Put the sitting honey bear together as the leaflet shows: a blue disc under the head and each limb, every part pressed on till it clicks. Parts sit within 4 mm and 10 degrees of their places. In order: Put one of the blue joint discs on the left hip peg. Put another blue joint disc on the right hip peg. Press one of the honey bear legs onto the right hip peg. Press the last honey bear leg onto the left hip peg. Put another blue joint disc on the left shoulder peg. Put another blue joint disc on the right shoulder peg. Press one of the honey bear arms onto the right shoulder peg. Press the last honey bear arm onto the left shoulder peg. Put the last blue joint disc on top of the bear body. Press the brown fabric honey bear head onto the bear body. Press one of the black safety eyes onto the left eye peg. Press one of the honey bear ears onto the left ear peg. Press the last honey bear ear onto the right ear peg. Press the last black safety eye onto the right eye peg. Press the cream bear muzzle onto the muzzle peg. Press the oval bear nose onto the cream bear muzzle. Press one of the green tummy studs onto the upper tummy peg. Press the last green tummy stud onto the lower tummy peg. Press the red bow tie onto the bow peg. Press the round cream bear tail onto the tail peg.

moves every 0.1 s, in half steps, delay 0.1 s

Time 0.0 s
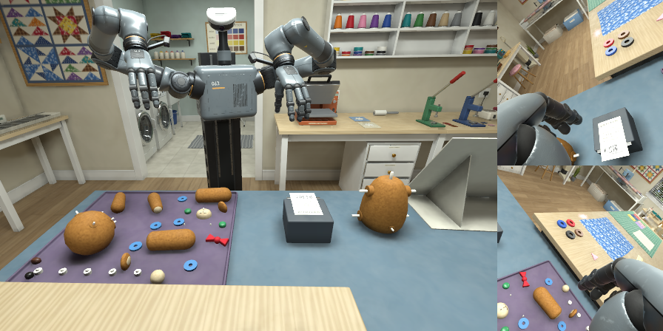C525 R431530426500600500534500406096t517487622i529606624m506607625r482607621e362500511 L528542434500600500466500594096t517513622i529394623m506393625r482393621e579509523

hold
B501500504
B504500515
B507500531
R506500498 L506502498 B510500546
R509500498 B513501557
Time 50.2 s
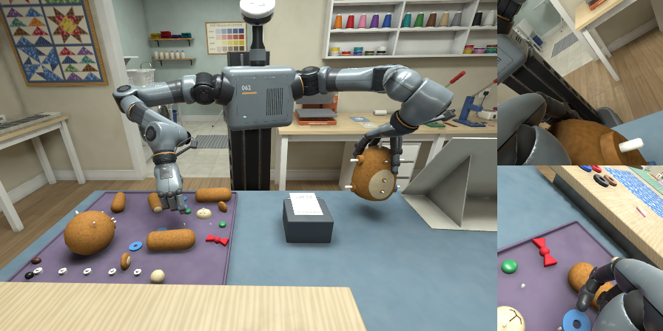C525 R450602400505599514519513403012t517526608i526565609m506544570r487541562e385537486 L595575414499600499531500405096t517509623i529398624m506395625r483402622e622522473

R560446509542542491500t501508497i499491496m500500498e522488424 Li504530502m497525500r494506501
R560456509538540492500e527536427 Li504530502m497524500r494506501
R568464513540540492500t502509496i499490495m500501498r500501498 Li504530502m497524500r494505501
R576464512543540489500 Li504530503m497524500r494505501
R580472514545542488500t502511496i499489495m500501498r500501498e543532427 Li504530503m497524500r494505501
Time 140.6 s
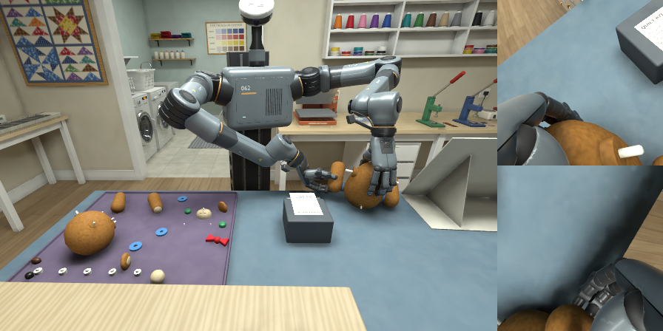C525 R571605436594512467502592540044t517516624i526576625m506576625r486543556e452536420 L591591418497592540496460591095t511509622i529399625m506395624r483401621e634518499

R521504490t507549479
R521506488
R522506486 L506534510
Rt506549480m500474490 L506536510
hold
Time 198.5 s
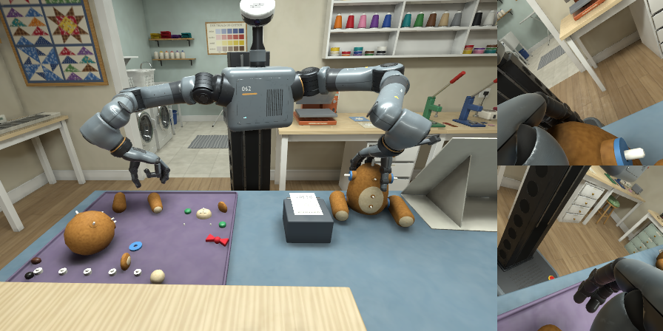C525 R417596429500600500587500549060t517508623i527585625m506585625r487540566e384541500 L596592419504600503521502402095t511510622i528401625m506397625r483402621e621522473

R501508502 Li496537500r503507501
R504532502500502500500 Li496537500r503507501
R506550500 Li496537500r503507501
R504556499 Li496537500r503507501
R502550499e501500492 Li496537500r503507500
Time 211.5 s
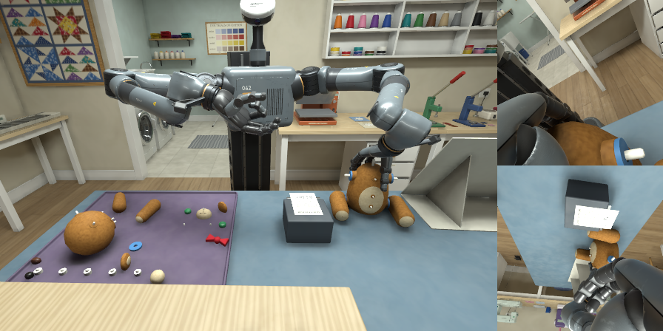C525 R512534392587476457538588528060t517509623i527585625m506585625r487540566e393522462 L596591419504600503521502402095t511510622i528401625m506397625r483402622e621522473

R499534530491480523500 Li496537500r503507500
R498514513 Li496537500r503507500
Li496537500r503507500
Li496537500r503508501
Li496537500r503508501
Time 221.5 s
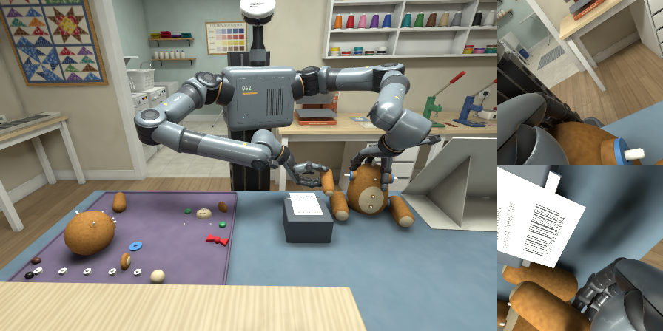C525 R560593424598499482506595532032t518521623i526570625m506569625r486543556e427552431 L596592419504600503521502402095t511510622i528401625m506397625r483402621e621522473

Li496537500r503508501
Li496537500r503508501
Li496537500r503507501
L500504500i496537500r503507501
L500510500i496537500r503507501
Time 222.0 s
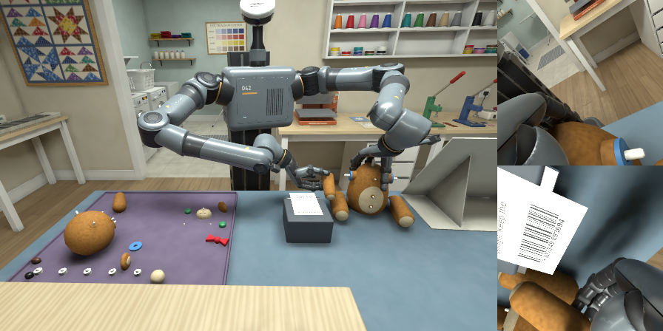C525 R560595425598500482506595532032t518521623i526570625m506569625r486543556e428553431 L596591419504600503521502402095t511510622i528401625m506397625r483402622e621522473

L498516501i496537500r503507501
Rt506546478 L498520501i496537500r503507501
Li496537500r503507501
Lt507441499i498530501r500506501
hold
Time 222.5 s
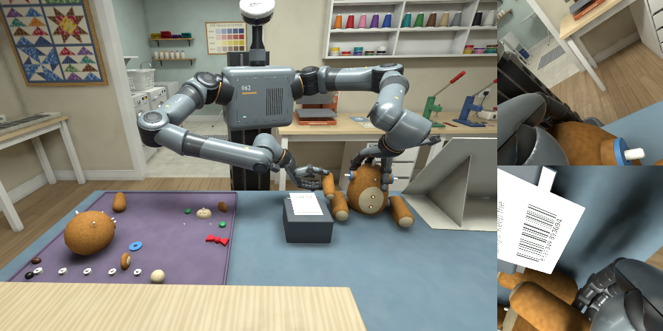C525 R560594425598500482506595531032t518522623i526570625m506569625r486543556e428553431 L596592419503600503521502402095t511511622i528401625m506397625r483402621e621523473

hold
hold
R513490494499500498500
R523482491496502498500
R531482490
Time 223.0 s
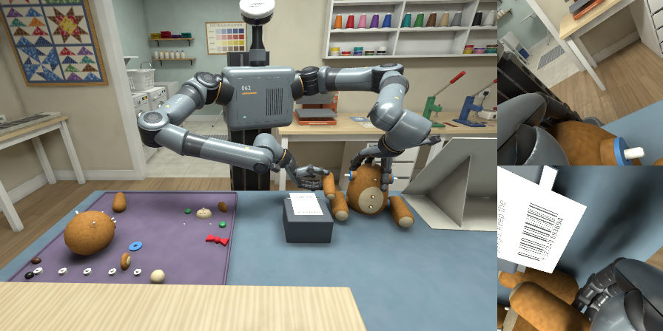C525 R561594425598499482507595531032t518522623i526570625m506569625r486543556e429553430 L596592419503600503520502402095t511510622i528400625m506396625r483402621e621523473

R528486490497502500500
R518492493
hold
hold
hold
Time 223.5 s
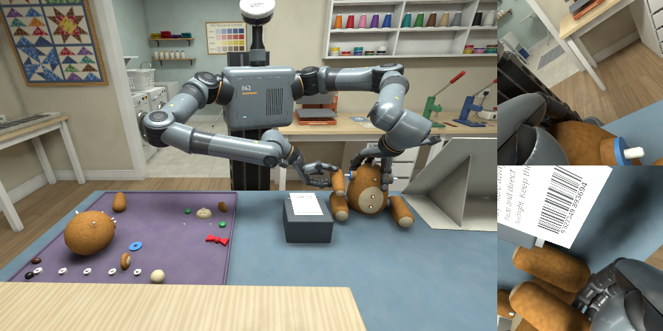C525 R566590423598498480508595529032t518522623i526570625m506569625r486543556e433552428 L596592419503600503520502402095t511510622i528400625m506396625r483401621e621523473

hold
R502502496t505546479
R503502495
hold
hold
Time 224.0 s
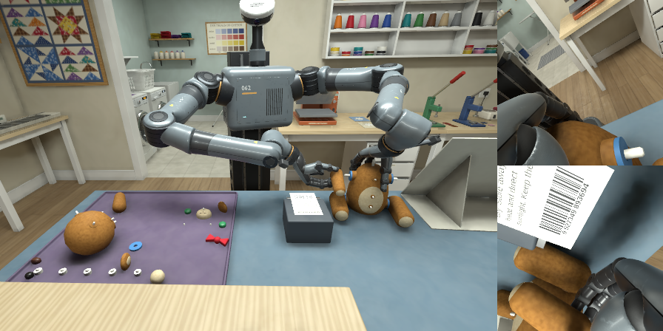C525 R566591423598498480508595529032t517522623i526570625m506569625r486543556e434552428 L596592419503600503520502402095t511510622i528400625m506396625r483401621e621523473

hold
R502502499
R504502499
R507502499
R507502499501502502500
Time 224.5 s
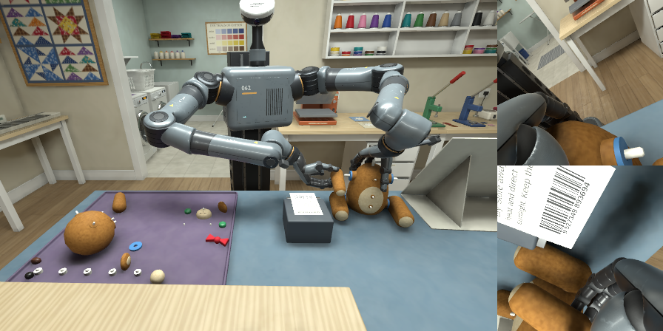C525 R567591423598498480508595529032t516522623i526570625m506569625r486543556e434552428 L596592419503600503520502402095t511510622i528400625m506396625r483401621e621523473

R506502500
R506502500
R507502499
hold
R506500498
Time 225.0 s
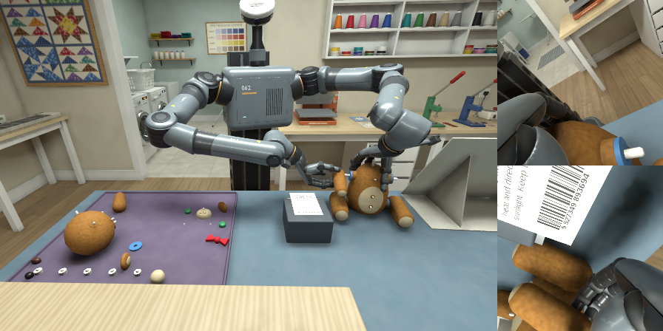C525 R568591423598499480507595529032t516522623i526570625m506569625r486543556e436552427 L596592419503600503520502402095t511510622i528400625m506396625r483401621e621523473

R509500498
R509500498
R513500497
R502500499
hold
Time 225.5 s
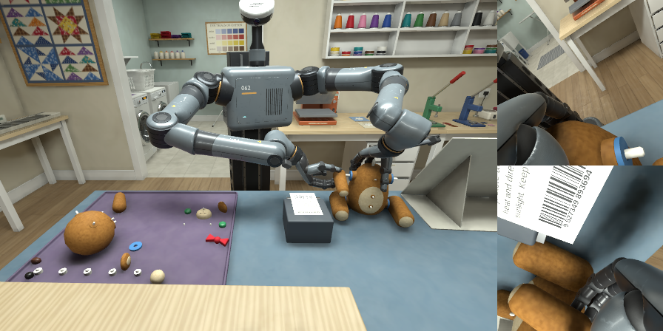C525 R569591423598499480507595529032t516521623i526570625m506569625r486543556e436552427 L596592419504600503520502402095t511510622i528400625m506396625r483402621e621523473

hold
hold
hold
hold
hold
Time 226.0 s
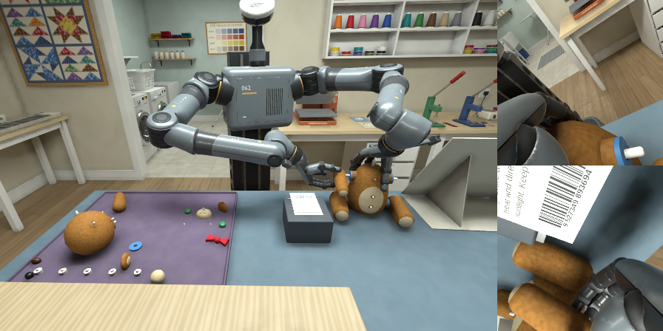C525 R569591423598499480507595529032t516522623i526570625m506569625r486543556e436552427 L596592419503600503521502402095t511510622i528400625m506396624r483401621e621523473

hold
R502502496500498500500
hold
R502504496
R506504495
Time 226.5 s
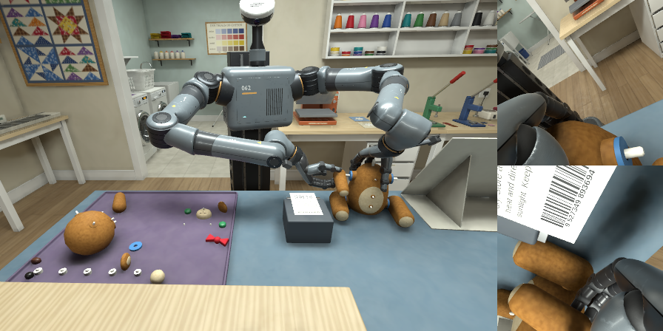C525 R569591423598498481507595529032t516522623i526570625m506569625r486543556e436552427 L596592419503600503521502402095t511510622i528400625m506396624r483401621e621523473

R509502495502500499500t508546479
R510502494
R515502493
R502502499
Rm500478490
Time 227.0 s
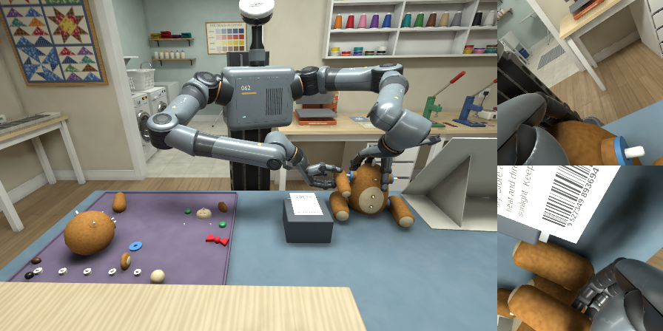C525 R569591422598498481508595530032t517521623i526570625m506569624r486543556e437553428 L596592419504600503521502402095t512510622i528400625m506396625r483402621e621523473

hold
hold
hold
hold
R502504493
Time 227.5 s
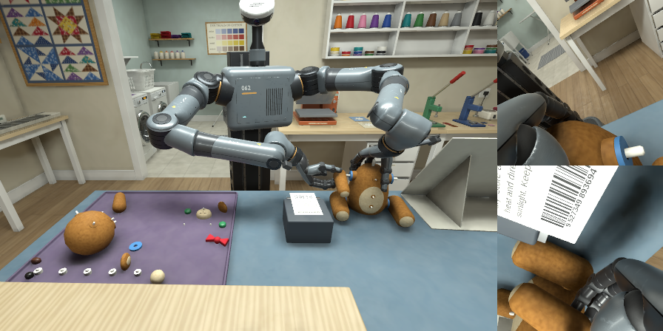C525 R569591423598498481508595530032t518521623i526570625m506569624r486543556e436553428 L596592419503600503521502402095t512510622i528400625m506396625r483402621e621523473

R504508492
R502508493
hold
hold
L500520503
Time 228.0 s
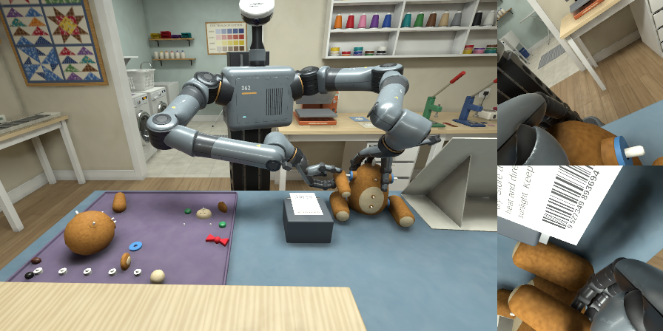C525 R569592422598497481509595529032t517521623i526570625m506569624r486543556e436554428 L596592419503600503521502402095t512510622i528400625m506396625r483402621e621523473

hold
hold
R503502497
R503500497
R503500497
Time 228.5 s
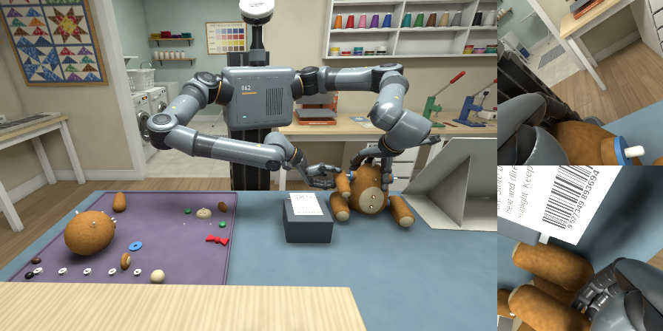C525 R569592422598497481509595530032t517521623i526570625m506569624r486543556e436554428 L596592419503600503521502402095t512510622i528400625m506396625r483402621e621523473

hold
hold
R505502496
R513502494
R520502493
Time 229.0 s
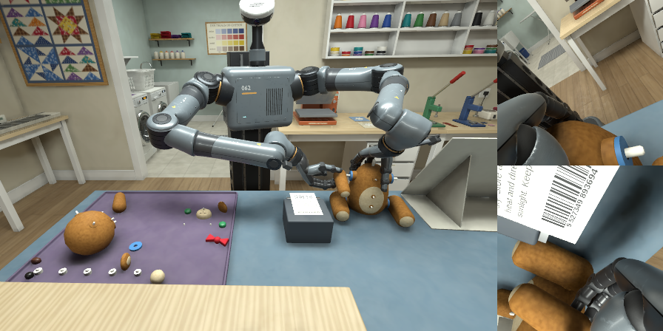C525 R569591422598498481508595530032t518521623i526570625m506569624r486543556e436553428 L596592419503600503521502402095t512510622i528400625m506396625r483402621e621523473

R523500493
R525500495
Rt505547479i498476492 L498522501
hold
R502504496
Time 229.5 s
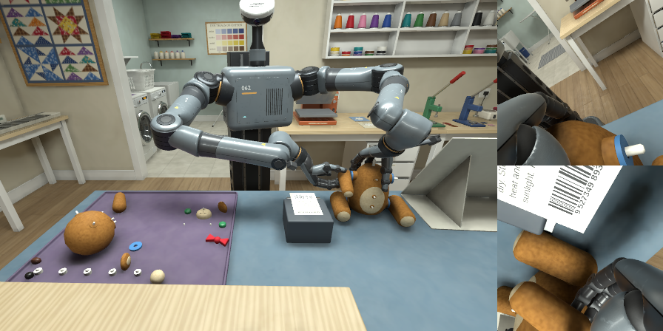C525 R573591422598498481508595530032t517521623i526570624m506569624r486543556e439554427 L596592419503600503521502402095t514510623i528400625m506396624r483402622e621523473

hold
hold
R497502497
R493504498
Rm500477490
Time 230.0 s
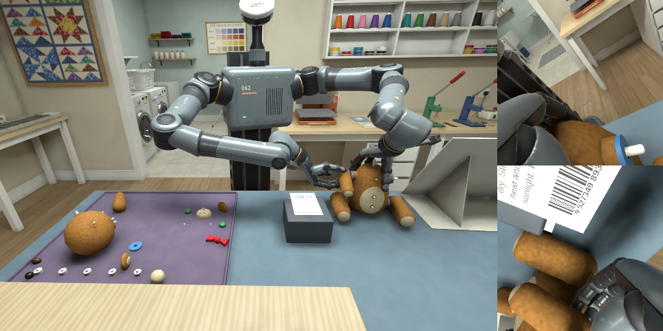C525 R572591422598498481508595530032t516521623i526570624m506569624r486543556e439554427 L596592419503600503521502402095t514510622i528400625m506396624r483402622e621523473

L500520503
hold
hold
R490504498
R483504501
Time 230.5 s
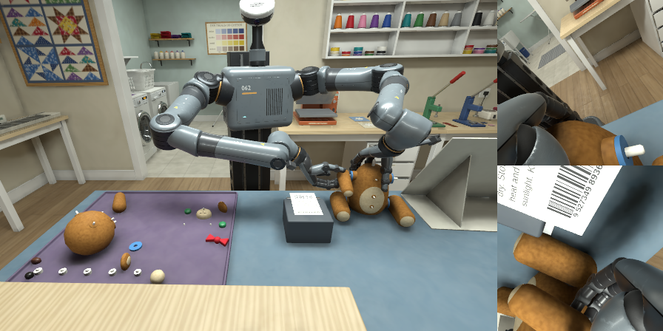C525 R572591422598498481508595530032t516521623i526570624m506569624r486543556e438554427 L596592419503600503521502402095t513510622i528400625m506396624r483402622e621523473

R480504501
R480502501
R483502501t508546479m500476489
R487500500
R493502501
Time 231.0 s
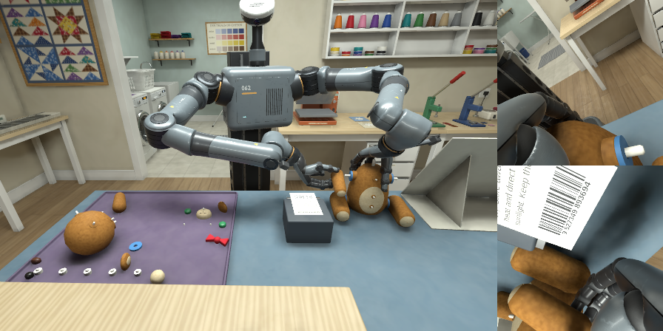C525 R567591423598498481508595530032t516521623i526570625m506569624r486543556e434553428 L596592419503600503521502402095t513510622i528400625m506396624r483402621e621523473

hold
hold
hold
R494508502497504497500
R488516508498506494500
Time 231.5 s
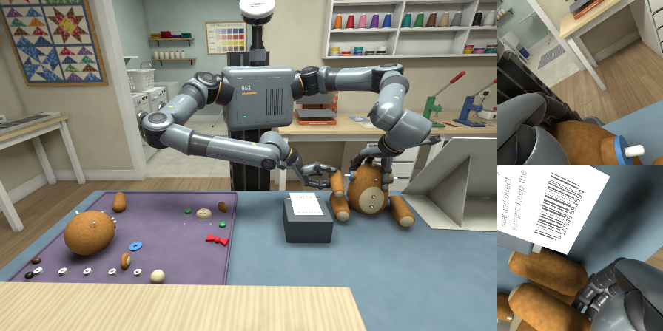C525 R565592423598498481508595530032t517521623i526570625m506569624r486543556e433553429 L596592419503600503521502402095t513510622i528400625m506396624r483402621e621523473

R488518510499506493500
R489516509499504493500
R494510505500502494500
hold
hold
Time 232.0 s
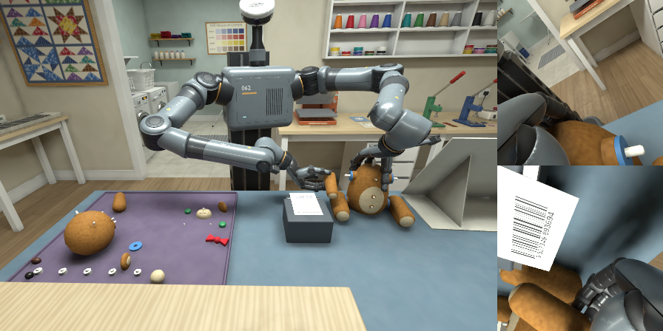C525 R562595425597492476515595528032t517521623i526570625m506569624r486543556e429556432 L596592419503600503521502402095t513510622i528400625m506396624r483402621e621523473

hold
R510492494
R520482486500502503500
R525482484
R525488486498502501500
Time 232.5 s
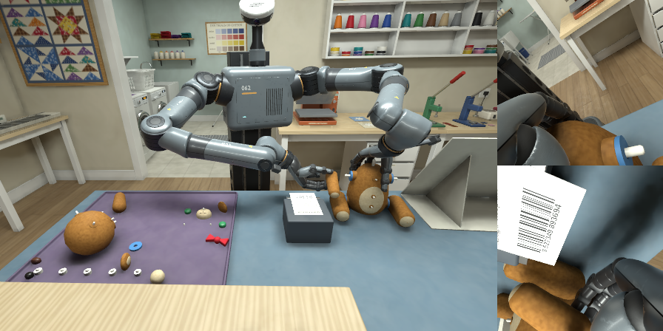C525 R564593424597492476515595528032t517521623i526570625m506569624r486543556e431556431 L596592419503600503521502402095t513510622i528400625m506396624r483402621e621523473

R516494491
Rt508546479
hold
hold
hold
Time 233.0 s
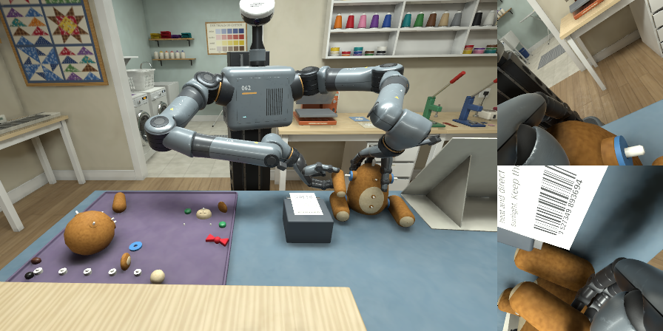C525 R567591422597492475515595527032t519521623i526570625m506569624r486543556e434556429 L596592419503600503521502402095t513510622i528400625m506396624r483402621e621523473

R504500499
R506500500
R506502500501498502500
R507502499
R507502499
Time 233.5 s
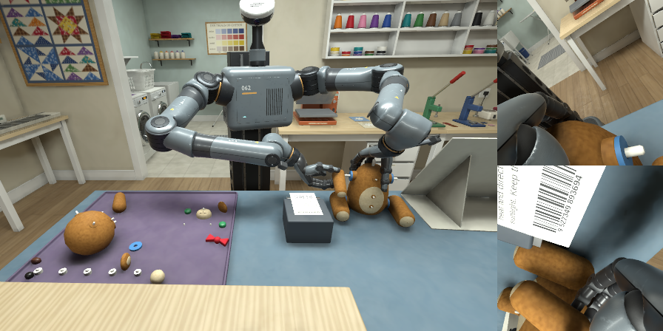C525 R568591423597492475514595527032t519521623i526570625m506568624r486543556e434556429 L596592419503600503521502402095t513510622i528400625m506396624r483402621e621523473

R506502500
R504502499
R506502498
R509502498
R510500497t504547479m500477489
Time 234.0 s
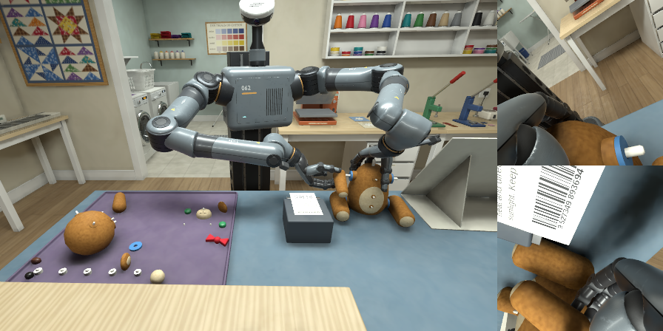C525 R569591423597493476514595527032t520521623i526570625m506568624r486543556e435556429 L596592419503600503521502402095t513510622i528400625m506396624r483402621e621523473

R503502497
hold
hold
R500502497
hold
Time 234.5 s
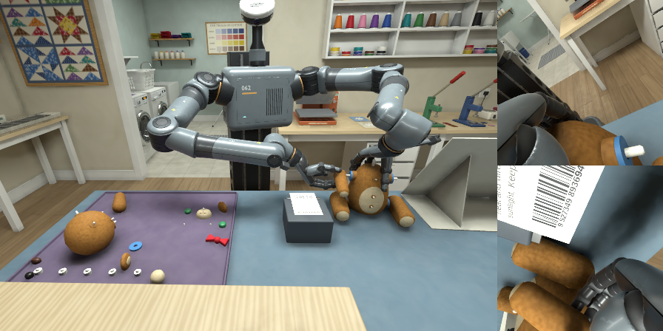C525 R569591423597493476514595527032t519521623i526570625m506568624r486543556e435556429 L596592419503600503521502402095t512510622i528400625m506396624r483402621e621523473

hold
hold
hold
hold
R500502497502502499500
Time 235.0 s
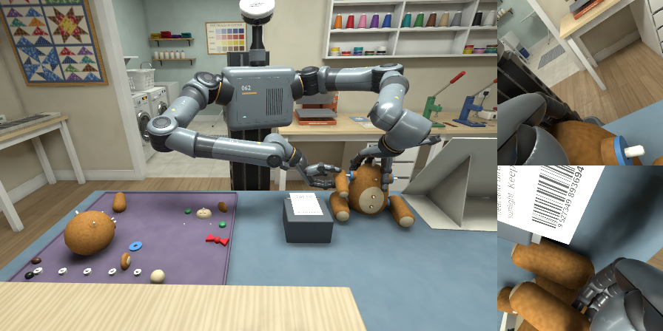C525 R569591423597493476514595527032t519521623i526570625m506568624r486543556e435556429 L596592419503600503521502402095t512510622i528400625m506396624r483402621e621523473

hold
R502502496
R503502495
R506502495
R509502495
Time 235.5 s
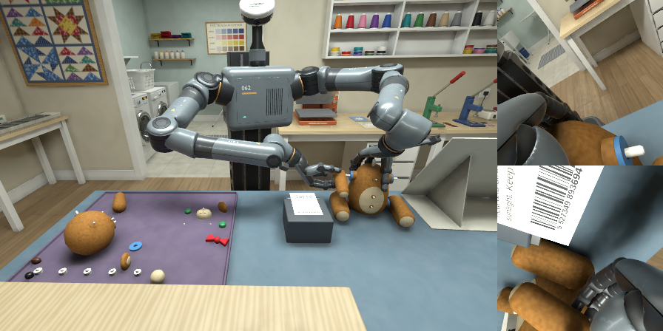C525 R569592423597492475515595528032t518521623i526570625m506568624r486543556e435556429 L596592419503600503521502402095t512510622i528400625m506396624r483402621e621523473

R512502495
R513502494
R513502494
R512502495
R510502494
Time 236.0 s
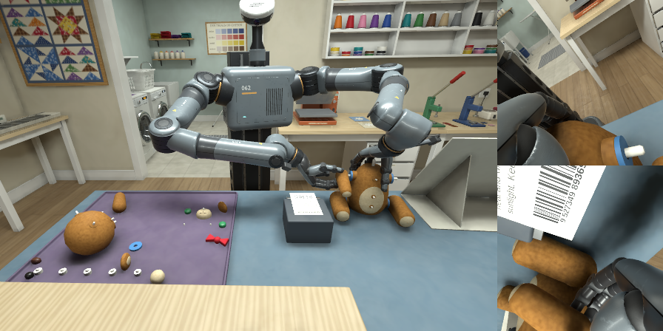C525 R571591423597492475515595528032t518521623i526570625m506568624r486543556e437557429 L596592419503600503521502402095t513510622i528400625m506396624r483402621e621523473

R503502497
R502502496
hold
hold
hold
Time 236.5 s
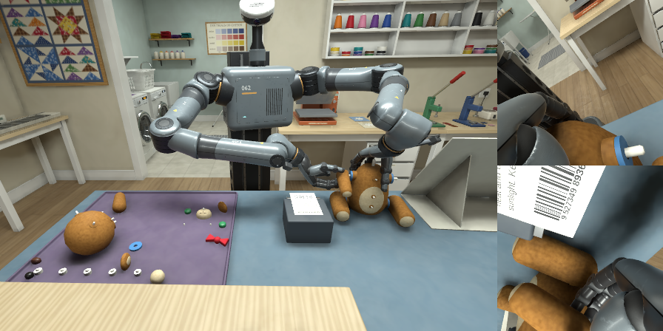C525 R571591423597493475514595528032t518521623i526570625m506568624r486543556e437557429 L596592419503600503521502402095t513510622i528400625m506396624r483402621e621523473

hold
hold
R509504495
R518504493
R522504492
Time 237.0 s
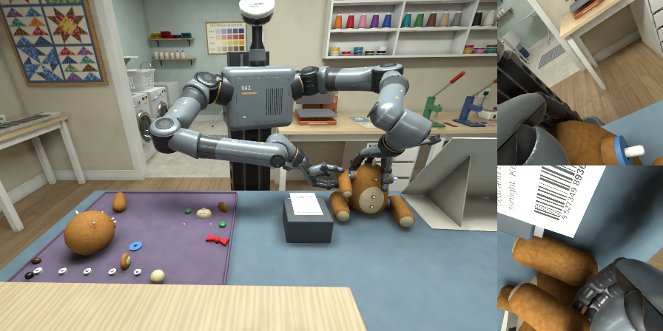C525 R572591422597493475514595528032t518520623i526570625m506568624r486543556e438557429 L596592419503600503521502402095t513510622i528400625m506396624r483402621e621523473

R522504492
R520502493
R519502492499500498500t505549478m500479491
L498522501
hold
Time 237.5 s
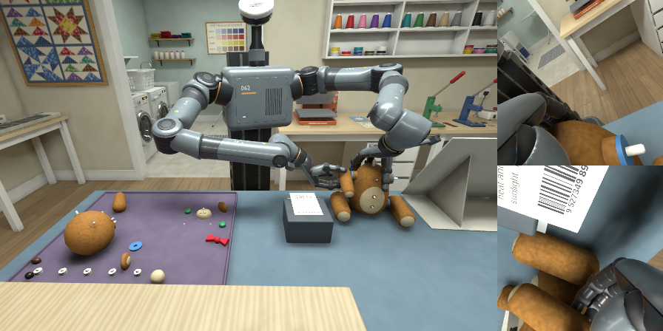C525 R573591422597493475514595528032t518519624i525569624m506567623r486543556e440557428 L596592419504600503521502402095t514510623i528400625m506396624r483402622e621523473

R519502494 L500522503t504441498
hold
R506504498500500500500 L498522501
R503504497
hold
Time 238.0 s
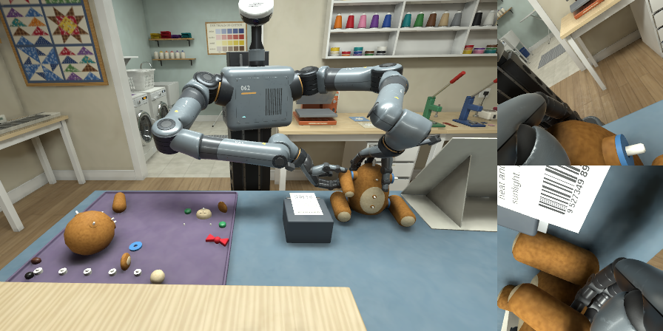C525 R573591422597493475514595528032t517520624i526569624m506568624r486543556e439557428 L596592419504600503521502402095t515510623i528400625m506396624r483402622e621523473

R502504499499500498500
R494504500 L498522501
R494504500
R496506498500502500500t506547479m500477489
R496506498
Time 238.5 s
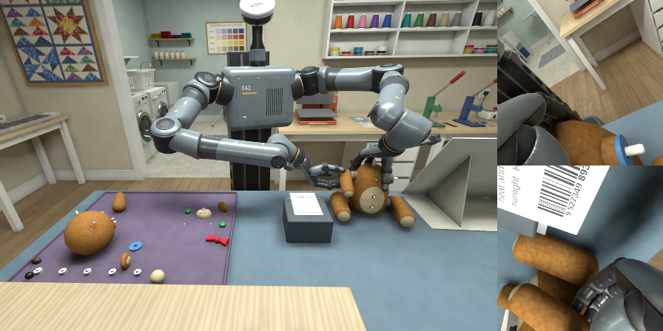C525 R572591422597492476515595528031t517521623i526569624m506568624r486543556e438557429 L596592419503600502521502402095t514510623i528400625m506396624r483402622e621523473

L498520501
R500502497500500500500 B500500500
hold
R500502497
hold
